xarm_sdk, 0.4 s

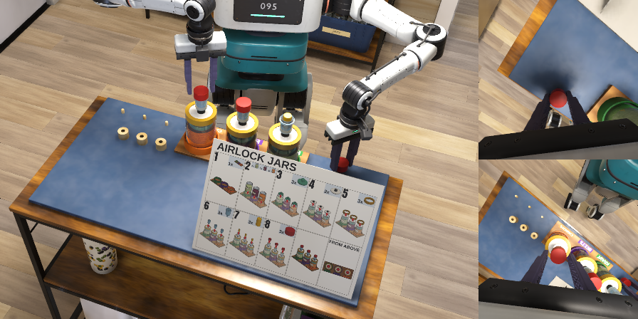R 414 -178 243, 0 0 -100, -22 98 0, 52. L 492 233 52, 1 0 -100, 46 -89 0, 41. Base. Camera 1689 -67 1318, -69 0 -73, -4 100 4
right.set_servo_cartesian([414.5, -177.5, 243.1, 179.9, -0.1, -167.4])
right.set_gripper_position(343)
left.set_servo_cartesian([492.5, 233.3, 52.3, -180.0, -0.4, 27.3])
left.set_gripper_position(272)
base.move(0.0, 0.0, 0.0)

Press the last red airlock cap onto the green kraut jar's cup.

right.set_servo_cartesian([458.9, -203.6, 269.7, 179.9, 0.1, -167.4])
right.set_gripper_position(634)
left.set_servo_cartesian([492.0, 208.4, 145.4, -179.9, 0.1, 27.3])
left.set_gripper_position(184)
